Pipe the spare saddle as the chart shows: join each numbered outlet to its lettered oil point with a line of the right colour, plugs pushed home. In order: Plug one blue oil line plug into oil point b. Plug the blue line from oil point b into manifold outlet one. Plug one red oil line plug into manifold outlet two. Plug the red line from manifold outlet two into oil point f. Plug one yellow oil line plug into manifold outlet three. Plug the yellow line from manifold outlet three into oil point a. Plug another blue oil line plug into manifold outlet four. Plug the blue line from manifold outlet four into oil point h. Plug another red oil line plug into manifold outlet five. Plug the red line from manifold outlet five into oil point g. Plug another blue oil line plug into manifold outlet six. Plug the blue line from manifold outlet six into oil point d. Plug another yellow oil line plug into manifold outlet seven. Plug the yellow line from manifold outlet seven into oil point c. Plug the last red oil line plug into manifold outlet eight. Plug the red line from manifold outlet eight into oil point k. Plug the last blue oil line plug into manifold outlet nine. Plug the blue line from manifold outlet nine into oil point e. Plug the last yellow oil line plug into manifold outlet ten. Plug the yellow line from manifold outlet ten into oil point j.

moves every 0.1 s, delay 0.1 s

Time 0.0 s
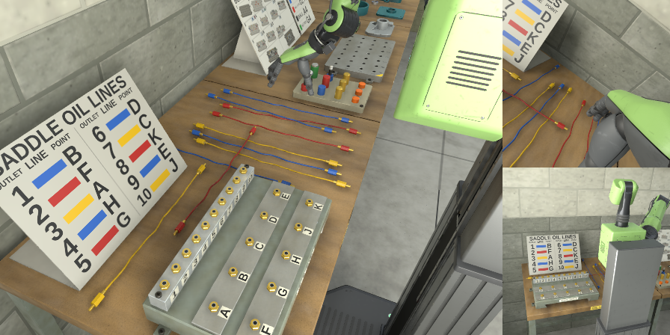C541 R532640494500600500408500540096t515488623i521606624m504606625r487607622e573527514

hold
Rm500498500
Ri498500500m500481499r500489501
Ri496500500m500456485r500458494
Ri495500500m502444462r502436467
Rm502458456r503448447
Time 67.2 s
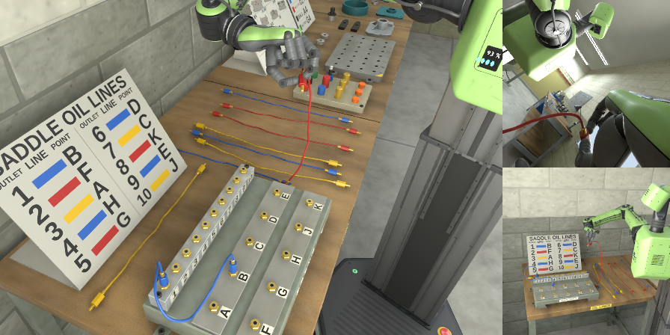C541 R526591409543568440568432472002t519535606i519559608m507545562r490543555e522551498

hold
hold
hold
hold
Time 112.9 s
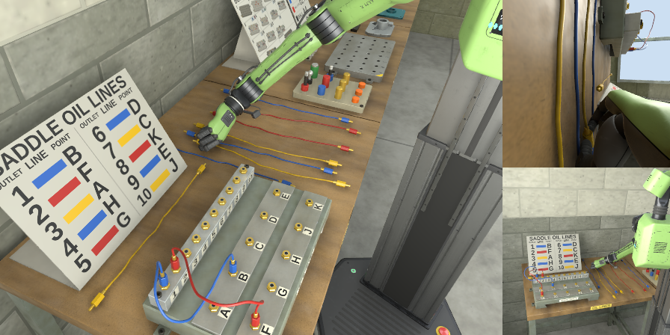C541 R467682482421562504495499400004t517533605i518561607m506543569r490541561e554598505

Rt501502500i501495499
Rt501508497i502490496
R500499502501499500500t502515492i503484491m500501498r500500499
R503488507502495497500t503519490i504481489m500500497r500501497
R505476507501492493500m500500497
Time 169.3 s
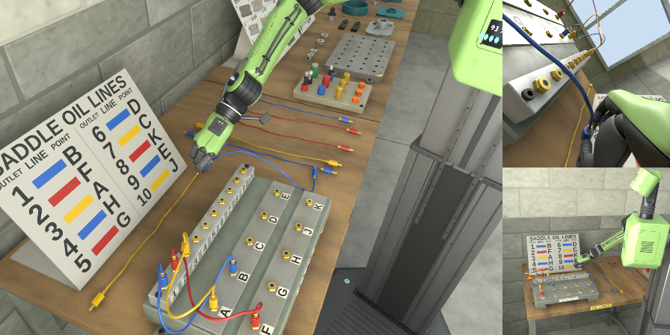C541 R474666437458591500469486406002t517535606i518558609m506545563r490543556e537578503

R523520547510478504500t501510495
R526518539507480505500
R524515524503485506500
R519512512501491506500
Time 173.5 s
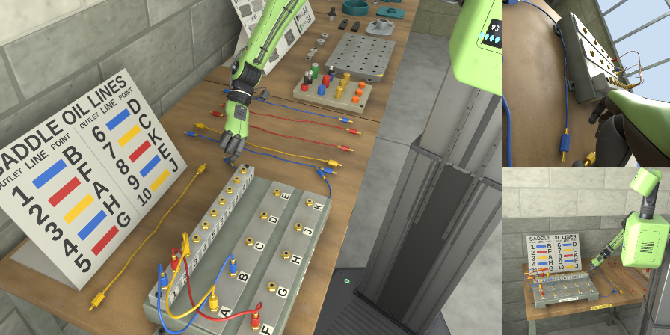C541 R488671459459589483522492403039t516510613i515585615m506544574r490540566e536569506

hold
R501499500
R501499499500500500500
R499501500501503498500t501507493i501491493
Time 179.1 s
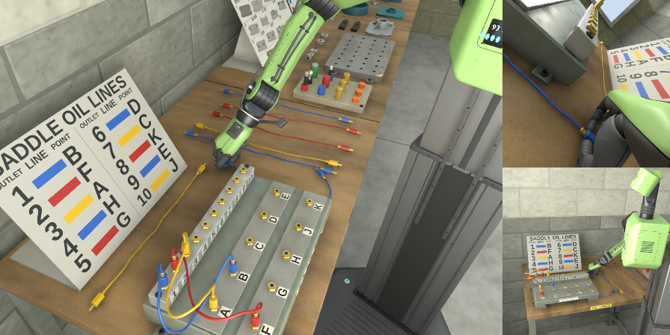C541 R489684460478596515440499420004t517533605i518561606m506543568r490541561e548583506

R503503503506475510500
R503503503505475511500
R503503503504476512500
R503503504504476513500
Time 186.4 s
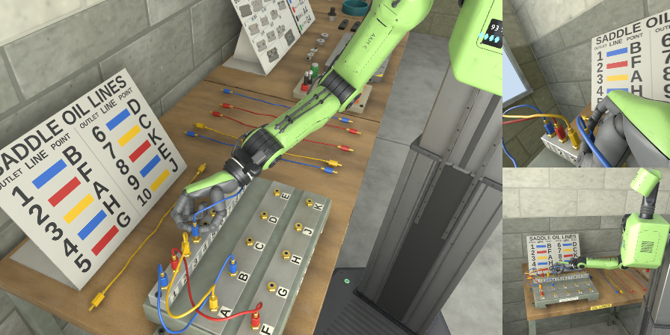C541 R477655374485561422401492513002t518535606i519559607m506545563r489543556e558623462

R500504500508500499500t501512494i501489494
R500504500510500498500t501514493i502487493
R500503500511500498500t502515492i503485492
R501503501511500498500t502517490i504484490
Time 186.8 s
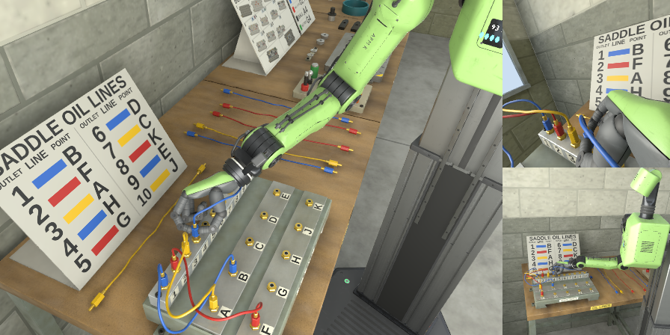C541 R477656374486568428401492512002t518535605i518559607m506545563r489543556e557624460

R500502501510500499500t502519489i503482488
R501505502506499499500
R502507503
R502507503501500499500
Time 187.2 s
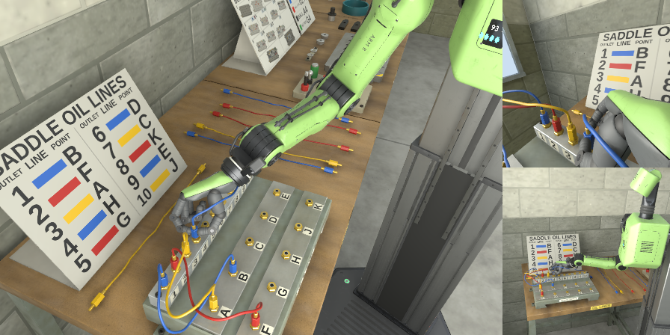C541 R477656374487577437401492510001t519536606i518559607m506545563r489543556e556624458

R502507503
hold
hold
hold
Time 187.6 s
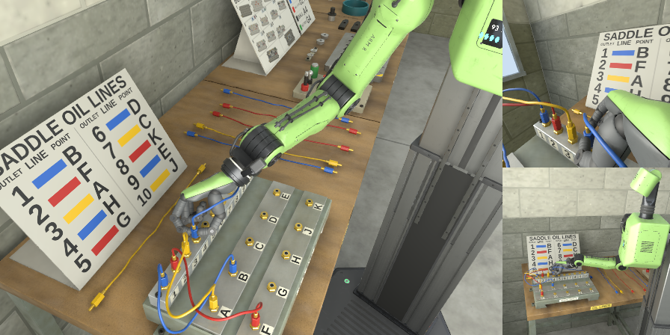C541 R477657374487577437401491510001t520536605i518559608m506545563r489543556e556624458

hold
hold
hold
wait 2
R501502502498498502500
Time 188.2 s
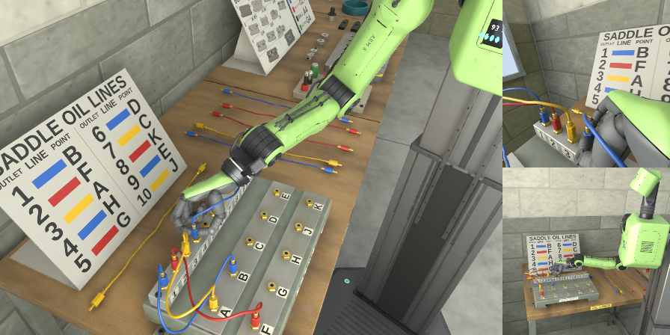C541 R477657374487577437401491510001t520536605i518559607m506545563r489543556e556624458

R501500501496497504500t500519488i504480487
R501501502497498503500
R501503502498499501500
R502506502
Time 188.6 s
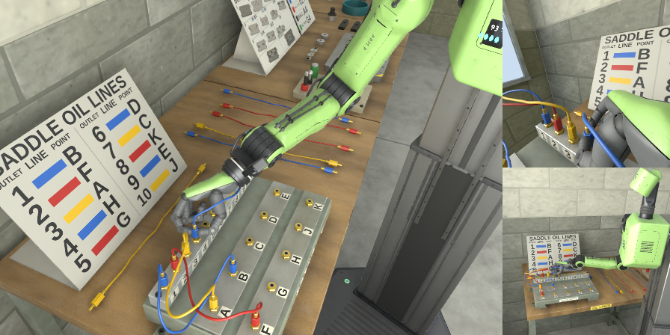C541 R477657374486574434401488507001t520536605i519559608m506545563r489543556e557624460

R502509502500499500500
R502512503
R502513504
R502514504
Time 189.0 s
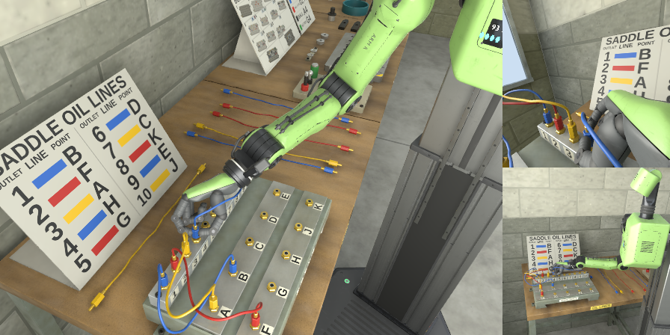C541 R477657374486572433401486506000t520537605i519560608m506545563r489543556e558624460

R501515503
R502513504t500517490
R502515504502500498500
hold
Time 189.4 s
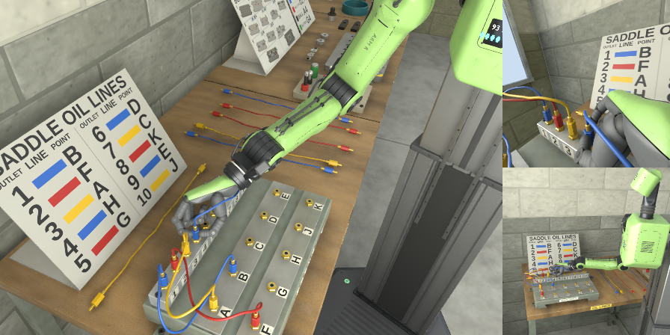C541 R477659374486572432401486505000t521538604i519560608m506545563r489543556e558624460

R501513504
R500508503
R499504502501501498500
R498501501501501498500
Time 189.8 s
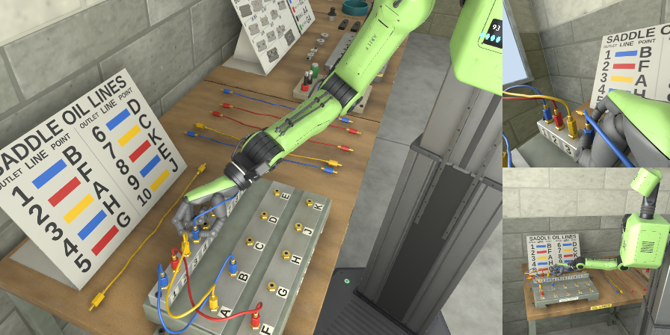C541 R477659374486573433401486505000t522538603i519561608m506545563r489543556e558624460

R498500501
R499504501
R500508502
R501512503
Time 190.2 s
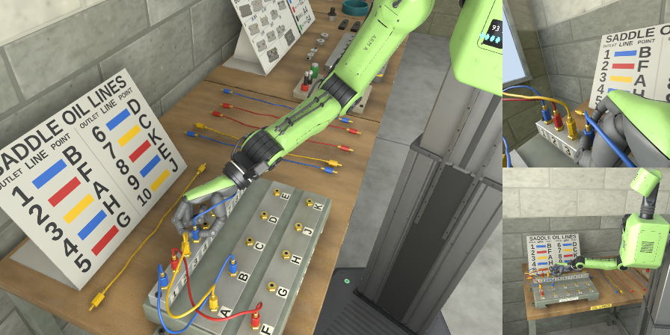C541 R477659374486573433401487506000t521538604i519560608m506545563r489543556e558624459

R502513503
R501510503
R500505502
hold
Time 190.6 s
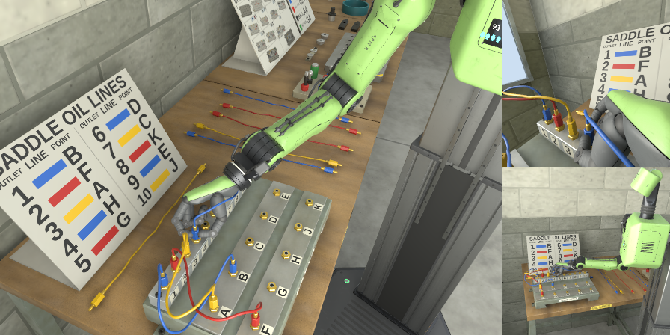C541 R477659374486573433401486506000t521538603i519560608m506545563r489543556e558624459

R500505502
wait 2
Rt499515492i503481488m500500501
Rt498505499i501491494m500499505r501498504
Rt496494503i499503499m500498508r501497507
Rt496489503i498508500m500500507r500499506
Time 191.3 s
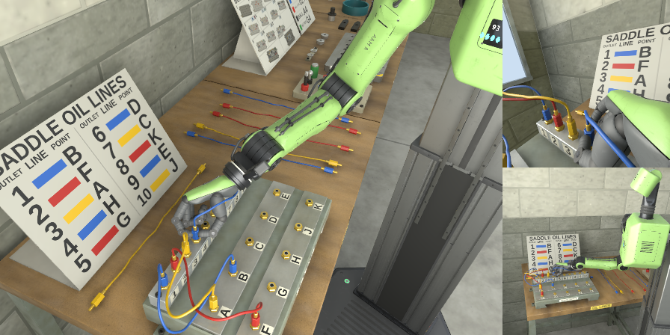C541 R477659374486573433401487506000t521538604i519560608m506545564r489543557e558624459

Rt496490502i498508500m500500506r500499506
Rt499492501i499507500m500500505r500500504
Rt500497500i500502500r500499504
Rr500500503
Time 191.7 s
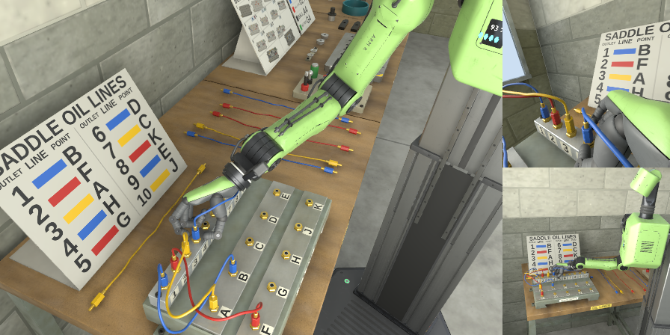C541 R477660375487574434401487506014t517527606i517568608m506544573r490540563e558624460

R501497505i500498500r500500503
R503490516i500499500r500500503
R511487529500499501500
R523490538500497500500r500500499
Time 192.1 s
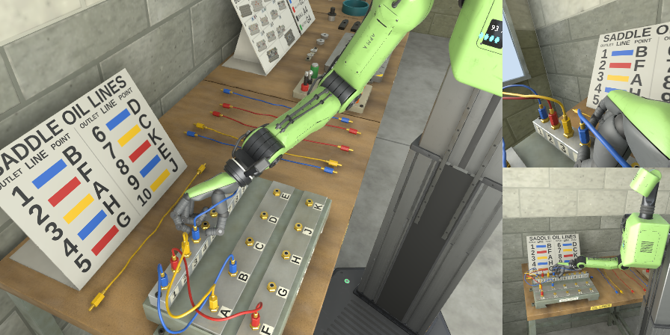C541 R478658377486574434401487506015t517526606i517568608m506543575r490540567e558623464

R532495543501494499500
R536498545502490497500
R536498544504487496500
R532497542507485494500
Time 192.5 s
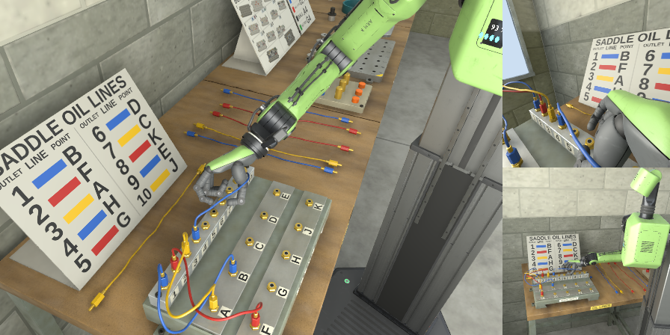C541 R490655395493575435401489497014t517526606i517568608m506543575r490540566e558609488

R521494535513486496500
R504489526520491502500
R491487522525497507500
R486489526526502509500t499500500
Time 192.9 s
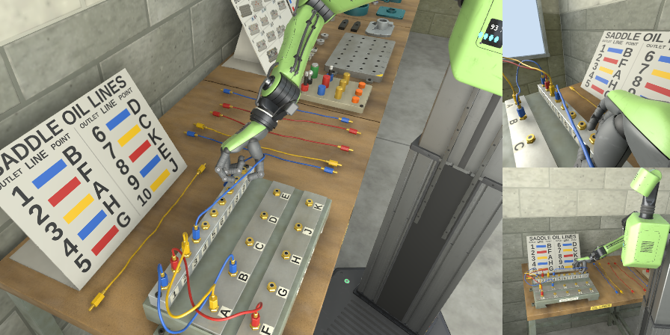C541 R499653411507586450402495478014t518526606i517568608m506543575r490540566e543583504

R485494534525507508500
R485499543524511507500
R489507550521515504500
R494516553516518501500
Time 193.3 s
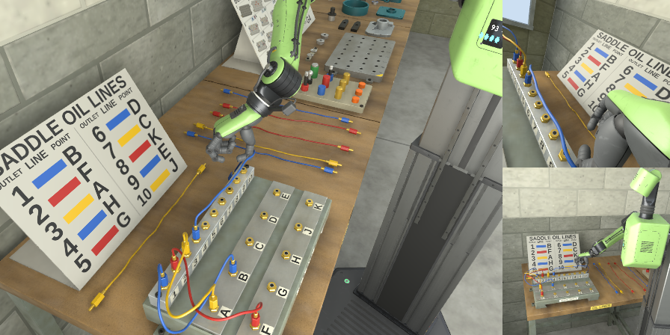C541 R492651426493599485402491484014t517527606i517568608m506543575r490540566e533572503

R499524553511521499500
R504530552505524498500
R508531547501524498500
R510530542500522498500
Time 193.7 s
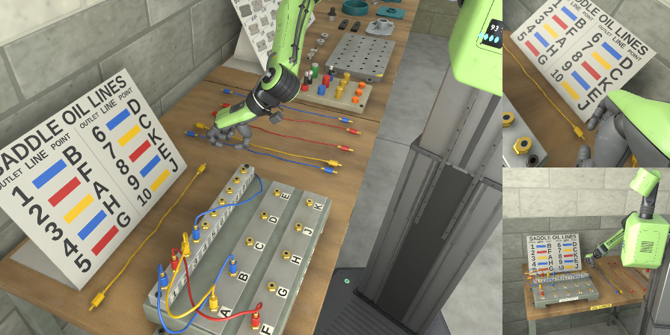C541 R491660449493600504401493513014t517527606i517568608m506543575r490540566e538575505

R510527535499519498500
R508522526499516499500
R505514517500511500500
R502506507500505500500
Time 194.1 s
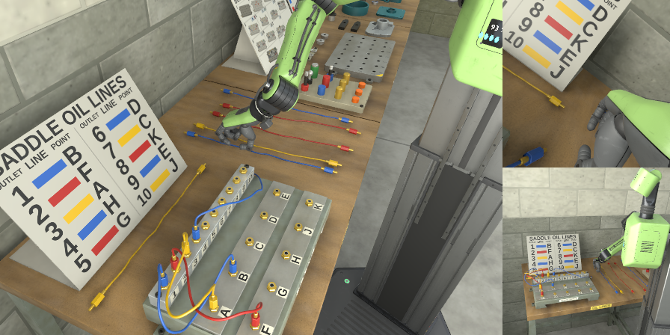C541 R495672465497600504409495541014t517527606i517568608m506543575r490540566e548582506

hold
hold
hold
B497500505
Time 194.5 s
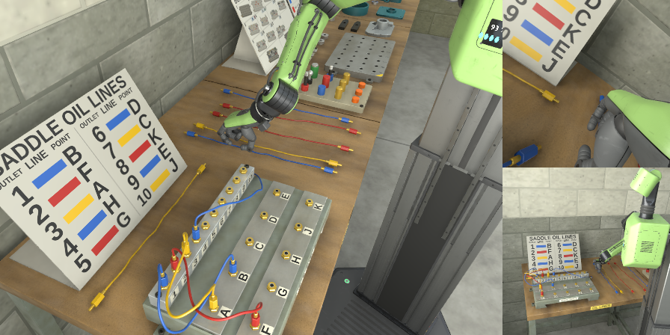C541 R495673467497600504411495545014t517527606i517568608m506543575r490540566e549583506

B488500519
B477499538
B469498552
R502498501 B469498552
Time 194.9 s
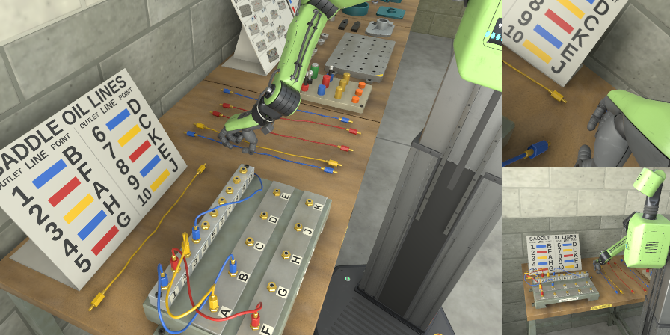C541 R496673462497600504408496539014t517527606i517568608m506543575r490540566e548583506

R501499500 B476499540
B487499522
hold
R498501499
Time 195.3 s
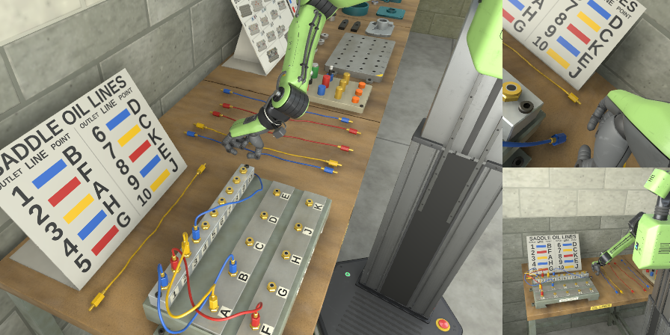C541 R499673456496600503404495529014t517527606i517568608m506543575r490540566e545583504

hold
hold
hold
hold
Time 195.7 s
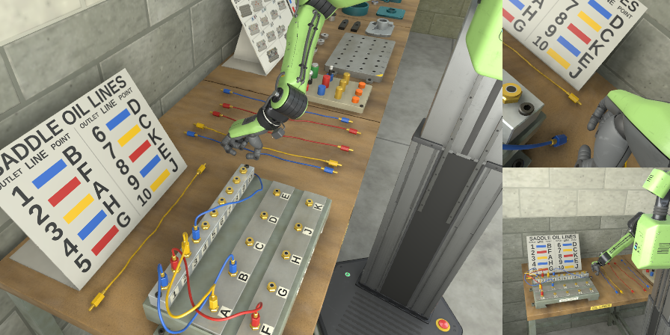C541 R499673456496600503405495529014t517527606i517568608m506543575r490540566e545583504

hold
R498501497500496499500 B500500500
R498501494500491498500
R498502492499487498500
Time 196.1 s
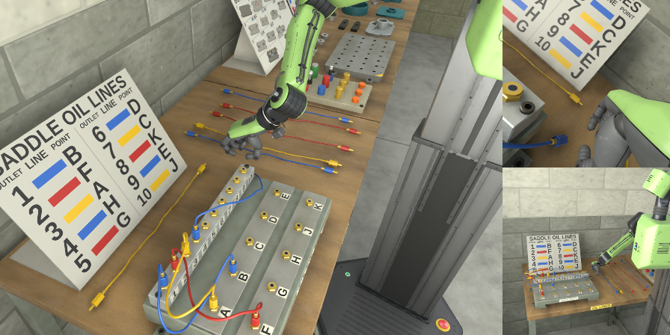C541 R498673456497600503403496526014t517527606i517568608m506543575r490540566e545583505

R498502491499485497500
R499503489500483497500
R500503487500480497500
R501504486500478497500
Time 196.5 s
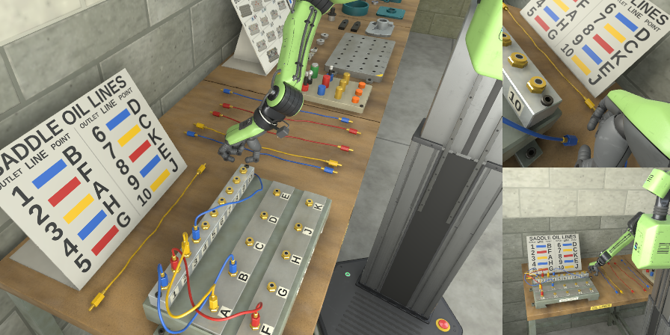C541 R498675451500600503400500502014t517527606i517568608m506543575r490540566e543580505

R501504488500476498500
R501504491501476499500
R500504495503477500500
R499504499505480501500
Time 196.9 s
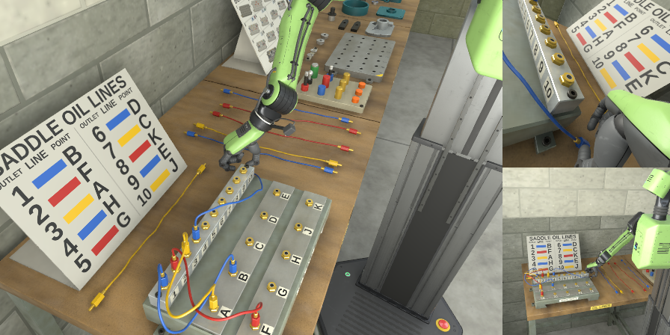C541 R498676447502600505405503468014t517527606i517568608m506543575r490540566e541578504

R497504504506483502500
R497505506506488502500
R497506506505492503500
R500508501
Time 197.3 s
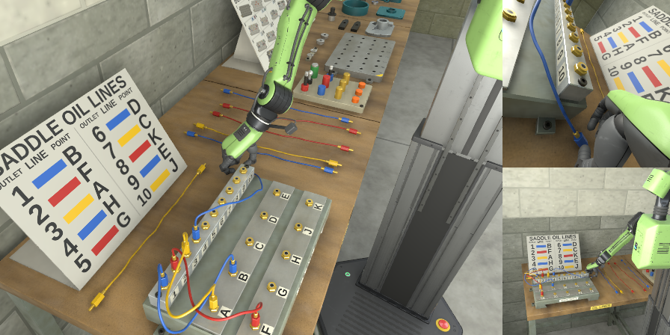C541 R497678449497599513415504448014t517527606i517568608m506543575r490540566e540577504

R503509496500500501500
hold
R501502498
hold
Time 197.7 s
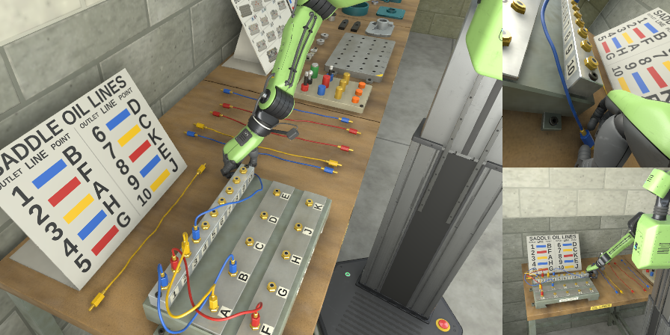C541 R498681449495599514416504447014t517527606i517568608m506543575r490540566e545583504

R500500499
Rt501504500i501496500
Rt501505500i501495500
R501500499i501495500
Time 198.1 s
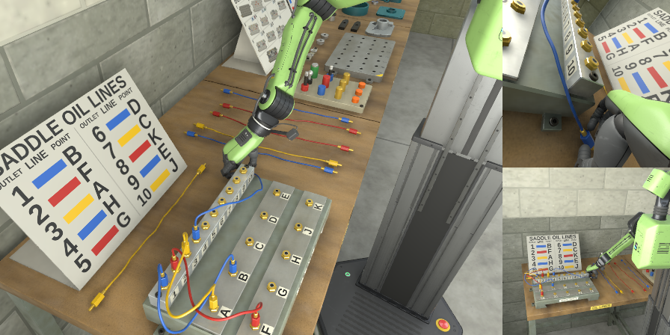C541 R497681448495599514415504447011t517528606i518566608m506543575r490540566e545583504

Ri500495500
Ri500495500
Rt500501500i500495500
Rt500502500i501495500
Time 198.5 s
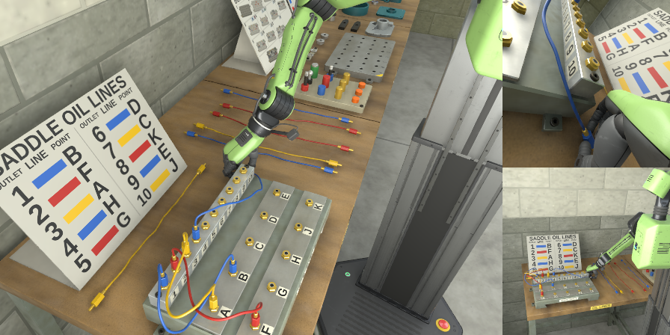C541 R498681448495599514415504447005t518532606i518560608m506543575r490540566e545583504

Rt500501500i500499500
Rt500501499i500498499m500500499
Rt501504498i501496497m500500497r500500497
R500498500t500505497i501494496
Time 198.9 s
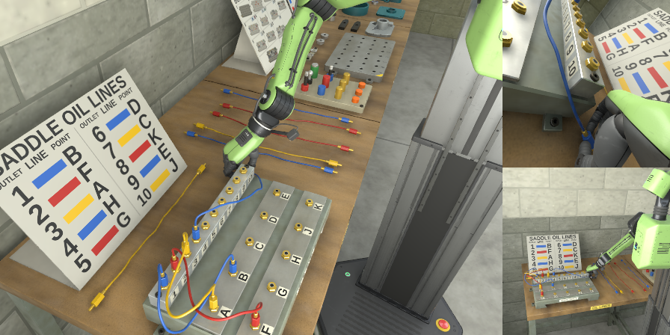C541 R498681448495599514415504447004t518532606i518558608m507543574r490540566e545583504

R498487500501499500500m500500497r500500497
R498477500502499499500t500506498i501493497m500500497r500500497
R504476501504507500500m500500497
R512478503506516502500m500500497r500500497
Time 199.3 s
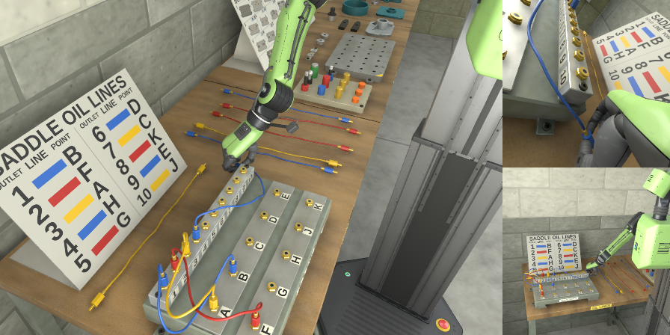C541 R497675448496599516415505447002t518533606i518558608m507543570r490540562e539576504

R518478508508519504500m500500497r500501497
R523478510510517505500
R531476503512507503500m500500497r500501497
R538474493514495500500
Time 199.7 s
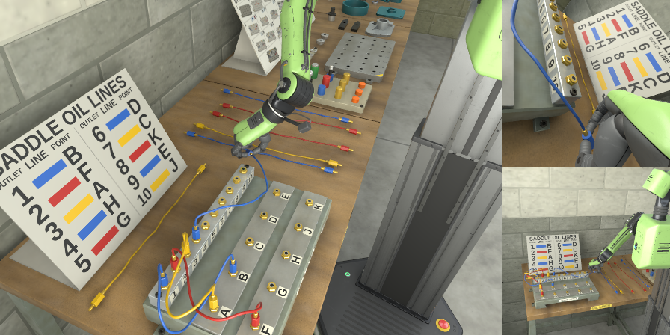C541 R505666451496596529405505470002t518533606i518558608m507543567r490541558e536572504

R537477482513483497500m500500497r500501498
R531484474509476495500
R524490470505472495500
R519495468503471496500m500501499r500501499
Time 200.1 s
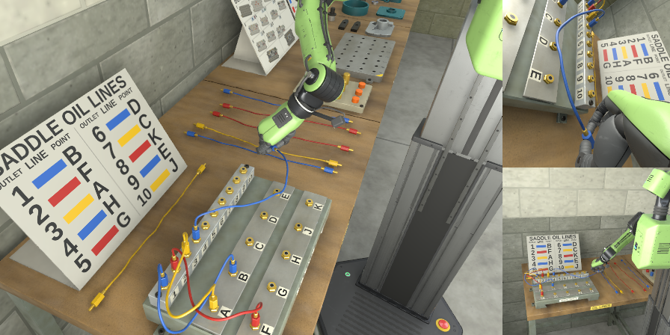C541 R519656443490590542416515448002t518533606i518558608m507543564r490542556e542578505

R515498467501471498500
R513499466499470500500
R511500465498470502500
R510500464497471504500
